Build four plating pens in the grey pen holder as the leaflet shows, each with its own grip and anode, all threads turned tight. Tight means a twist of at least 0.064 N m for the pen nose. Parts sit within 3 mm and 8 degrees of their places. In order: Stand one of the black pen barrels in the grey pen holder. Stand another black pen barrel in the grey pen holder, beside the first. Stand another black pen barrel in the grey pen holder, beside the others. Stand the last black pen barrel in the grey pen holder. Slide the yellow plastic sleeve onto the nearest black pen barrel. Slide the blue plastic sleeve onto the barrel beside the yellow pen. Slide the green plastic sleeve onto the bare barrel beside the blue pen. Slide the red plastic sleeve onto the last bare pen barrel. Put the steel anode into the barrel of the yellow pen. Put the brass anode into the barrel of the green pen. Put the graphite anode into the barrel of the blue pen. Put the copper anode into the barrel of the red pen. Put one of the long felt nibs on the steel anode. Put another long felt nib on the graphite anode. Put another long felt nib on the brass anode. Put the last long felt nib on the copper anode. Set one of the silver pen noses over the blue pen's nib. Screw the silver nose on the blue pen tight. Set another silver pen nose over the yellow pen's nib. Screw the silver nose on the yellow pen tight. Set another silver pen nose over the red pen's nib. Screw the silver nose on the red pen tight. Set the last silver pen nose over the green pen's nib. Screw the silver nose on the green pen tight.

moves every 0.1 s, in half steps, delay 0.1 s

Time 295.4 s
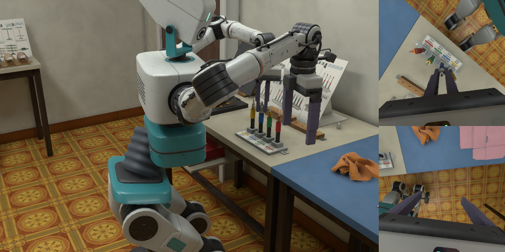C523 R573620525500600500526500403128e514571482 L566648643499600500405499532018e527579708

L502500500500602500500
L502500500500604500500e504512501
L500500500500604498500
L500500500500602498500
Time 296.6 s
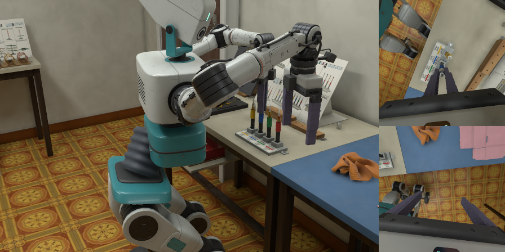C523 R573620525500600500526500403128e514571482 L566648643500600500545500589018e530588709

L500500500500500500512
hold
hold
hold
hold
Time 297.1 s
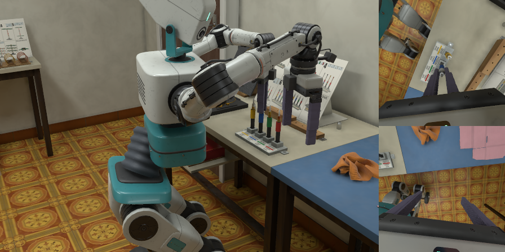C523 R573620525500600500526500403128e514571482 L566648643500600500545500589030e530588709

hold
hold
hold
L500500500500500500470
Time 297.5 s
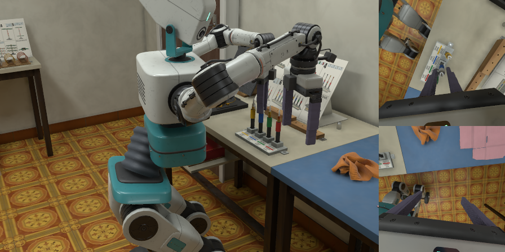C523 R573620525500600500526500403128e514571482 L566648643500600500545500589030e530588709

hold
hold
hold
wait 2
L500500500500508500500
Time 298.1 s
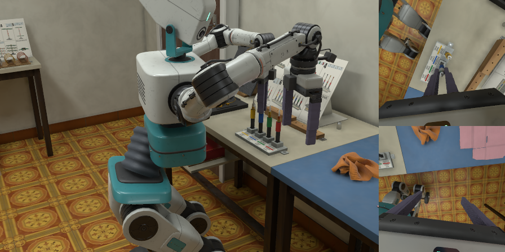C523 R573620525500600500526500403128e514571482 L566648643500600500545500589018e530588709

L500500500500522500500
L500500500500534500500e500500500
L500500500500536500500
L500500500500528500500
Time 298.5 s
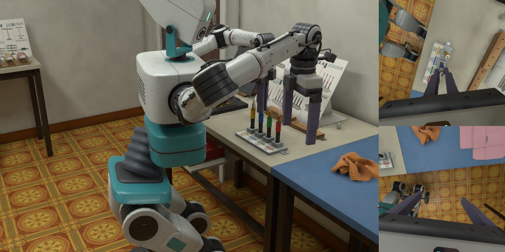C523 R573620525500600500526500403128e514570482 L566648643500600500561500580018e530589709

hold
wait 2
L500500500500500500512
hold
hold
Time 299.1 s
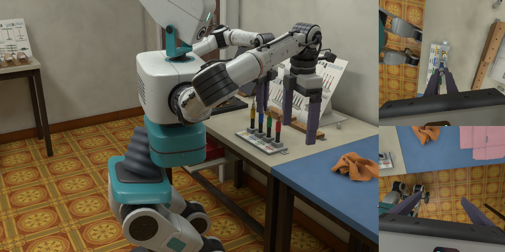C523 R573620525500600500526500403128e514571482 L566648643500600500567500574018e530589709

hold
hold
hold
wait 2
L500500500500476500496
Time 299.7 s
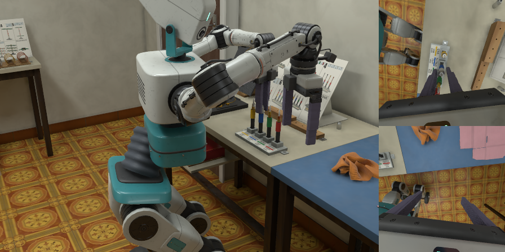C523 R573620525500600500526500403128e514571482 L566648643500600500567500574030e530589709

L500500500500448500500
L500500500500430500500
L500500500500420500500e495482497
L500500500500426500500
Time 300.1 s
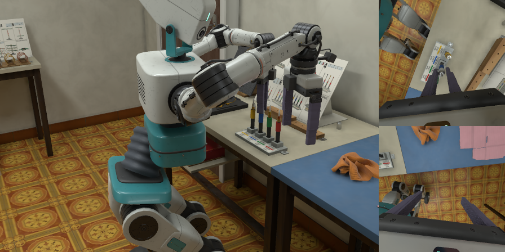C523 R573620525500600500526500403128e514571482 L566648643500600500540500592026e530588709

L500498500500440500500
L500500500500464500500
hold
hold
